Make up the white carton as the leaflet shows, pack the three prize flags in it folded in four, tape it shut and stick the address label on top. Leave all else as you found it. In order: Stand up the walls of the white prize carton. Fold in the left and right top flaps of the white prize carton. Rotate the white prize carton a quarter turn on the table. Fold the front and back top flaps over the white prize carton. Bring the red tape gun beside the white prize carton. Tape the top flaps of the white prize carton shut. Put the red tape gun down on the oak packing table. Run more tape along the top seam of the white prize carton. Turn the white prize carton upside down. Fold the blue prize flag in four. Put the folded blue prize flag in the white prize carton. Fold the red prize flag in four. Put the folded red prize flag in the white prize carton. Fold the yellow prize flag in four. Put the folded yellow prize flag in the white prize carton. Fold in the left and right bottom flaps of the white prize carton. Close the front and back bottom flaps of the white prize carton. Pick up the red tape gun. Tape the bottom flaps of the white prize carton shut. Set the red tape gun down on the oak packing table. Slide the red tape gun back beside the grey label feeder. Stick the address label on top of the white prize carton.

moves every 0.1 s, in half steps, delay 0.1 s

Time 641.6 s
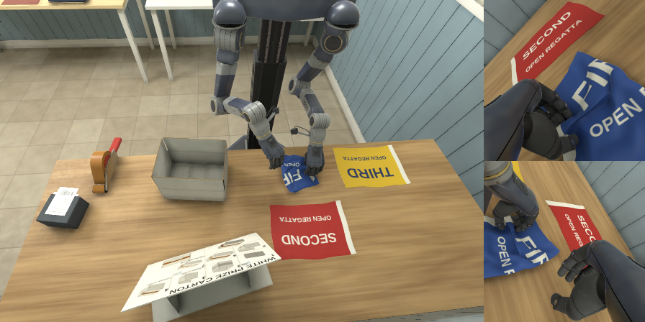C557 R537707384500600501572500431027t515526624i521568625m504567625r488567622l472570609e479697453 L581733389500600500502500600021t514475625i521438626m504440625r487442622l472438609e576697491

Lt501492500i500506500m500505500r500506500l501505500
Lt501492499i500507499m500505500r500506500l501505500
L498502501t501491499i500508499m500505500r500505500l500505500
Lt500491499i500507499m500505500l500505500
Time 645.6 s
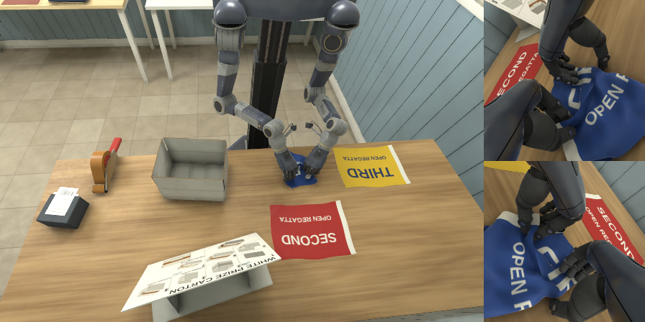C557 R556733386500600500563500422041t515519624i521575625m504575625r488575622l472577609e483698457 L581732389500600500559500581001t515464625i521449626m504449626r487453622l472451609e595699483

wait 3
Ri500500501
R500500503t500506500i500496500m500496500r500495500l500494500
Rt500505500i500495500
Rt500505500i500494500m500495500r500494500l500494500
Rt500504500i500495500m500496500r500494500l500495500
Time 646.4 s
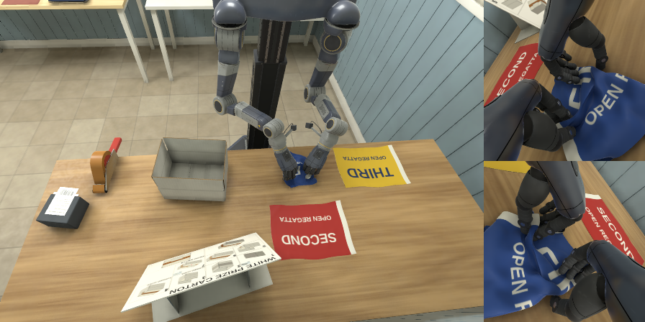C557 R557733386500600500563500422033t515523624i521571625m504571625r488571622l472572609e483698457 L581732389500600500559500581001t515464625i521449626m504449626r487453622l472451609e595699483

R498502504t500504500i500495500m500496500r500494500l500495500 L500498503
Rt500504500i500494500m500495500r500494500l500495500
Rt500504500i500495500m500496500r500494500l500495500
R500502503t500504500i500494500m500495500r500494500l500495500
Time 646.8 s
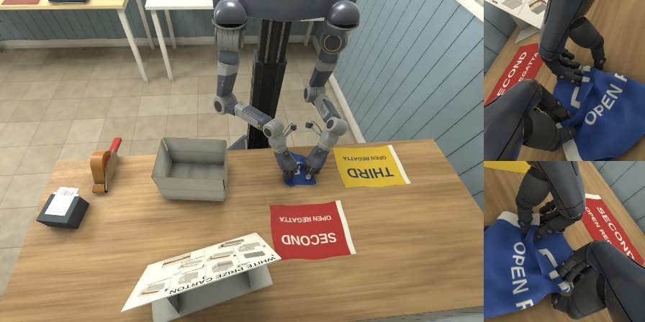C557 R556733386501600500563500422023t515528624i521566626m504566625r488564622l472566609e483698458 L581732389500600500559500581001t515464625i521449626m504449626r487453622l472451609e595699483

Rt500504500i500494500m500495500r500494500l500495500
Rt500504500i500494500m500495500r500494500l500495500
Rt500505500i500493499m500495500r500494500l500495500
Rt500505500i500493499m500495500r500494499l501495500
